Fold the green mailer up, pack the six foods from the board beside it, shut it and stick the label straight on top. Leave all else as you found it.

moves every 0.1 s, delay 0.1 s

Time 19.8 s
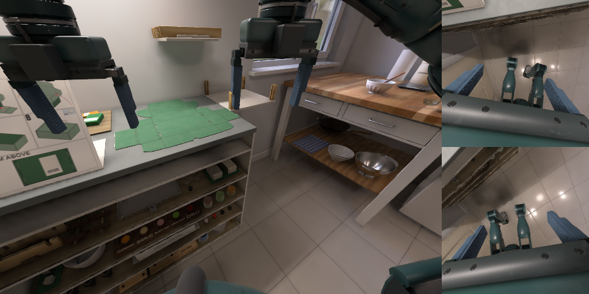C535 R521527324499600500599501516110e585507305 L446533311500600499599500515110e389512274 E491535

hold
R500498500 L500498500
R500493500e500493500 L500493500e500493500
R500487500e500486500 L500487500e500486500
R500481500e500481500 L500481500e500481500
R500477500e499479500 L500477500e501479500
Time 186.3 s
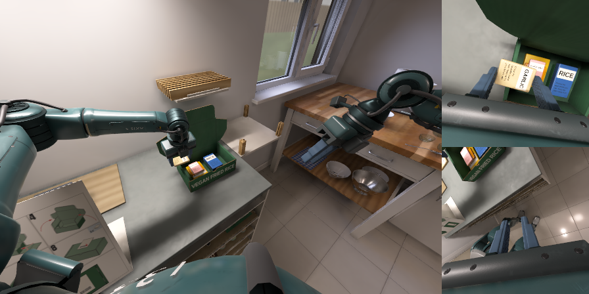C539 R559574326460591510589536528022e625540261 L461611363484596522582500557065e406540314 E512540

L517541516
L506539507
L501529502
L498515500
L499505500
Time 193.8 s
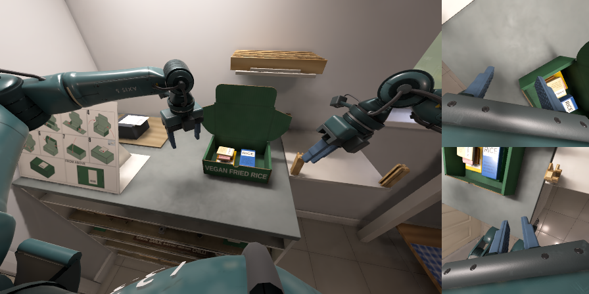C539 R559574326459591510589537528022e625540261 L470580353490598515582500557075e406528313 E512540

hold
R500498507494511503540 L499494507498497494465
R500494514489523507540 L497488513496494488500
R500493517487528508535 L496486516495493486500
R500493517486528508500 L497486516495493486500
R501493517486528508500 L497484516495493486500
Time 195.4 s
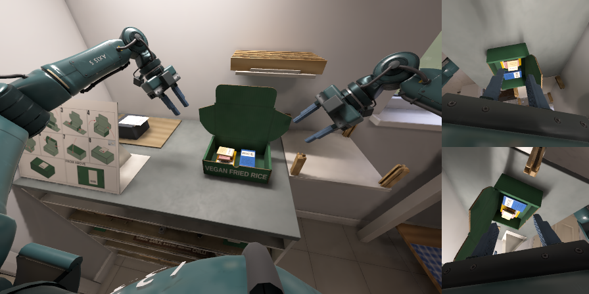C539 R560564349443580520520537409063e619536270 L467561375549587497546477586040e404532313 E512540

R501493518487527508500 L506500516490489495500
R502493518487528508500 L507502515489489496500
R503493518486528508500e494490506 L507504515489489496500
R502494518486528508500e493488506 L508505516489489496500
R502493517488526507500 L507504515489490497500
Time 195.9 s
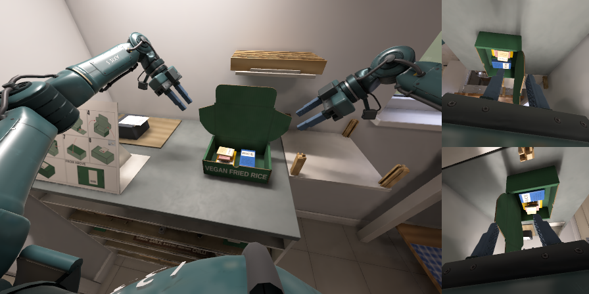C539 R562561359444577529467512406063e616533273 L470562383558581491526492596040e415533318 E512540

R501496510492516504500 L504502509493494498500
R501498503497506502500
R500500500500501500500
L500500500
R499502501 L502502500500500500486
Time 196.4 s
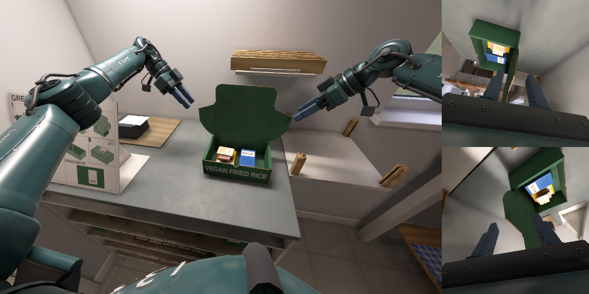C539 R562558364446577534444498417063e614530275 L472562387562577488517502599040e424533321 E512540

R492509504501499500500 L511513498500499501500
R486518508 L520524496
R485520509 L522529496
R488517508 L519526497
R491512505501500500500 L515520497
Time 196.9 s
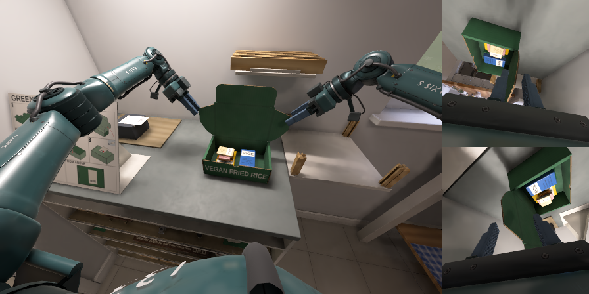C539 R558564366446577534445498416063e612533277 L478570386561578488516502599026e422537321 E512540

R494509504 L511513498
R497505502 L506506499
R499502501
hold
L500500500
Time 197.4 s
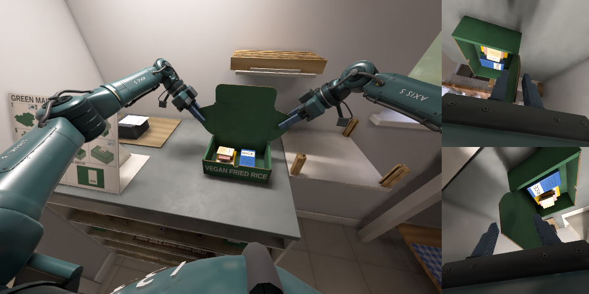C539 R555569368446577534445499416063e610534279 L483577385562578489516502599026e423540321 E512540

hold
hold
R500499500
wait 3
R499500500500500500460 L500500500500500500474
R499500500500500500460
R500500500500500500460
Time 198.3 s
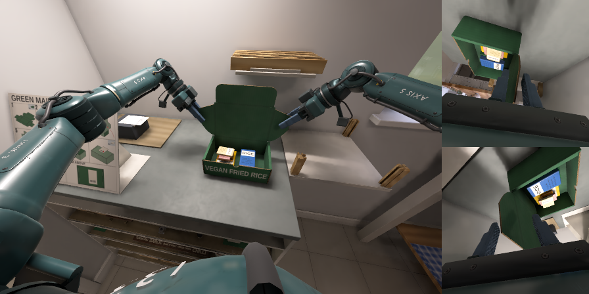C539 R554568368446577534445499416055e610534279 L483577385562578489516502599020e423541321 E512540

R500500500500500500460
R500500500500500500460
R500500500500500500467
hold
hold
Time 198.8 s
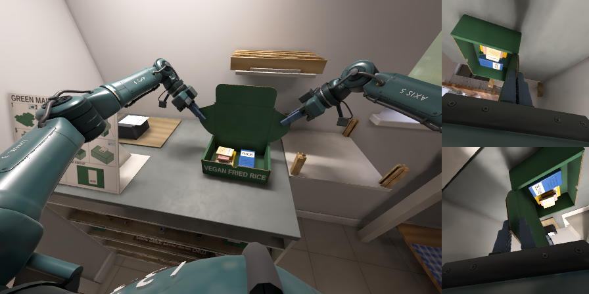C539 R555568368446577534445499416011e610534279 L483577385562578489516502599002e422541321 E512540

hold
hold
R500500499500504500500 L499500498500496500500
R499500498500509500500 L499500496500489500500e476498492
R497500496500514500500 L499500493500482500500e466497488
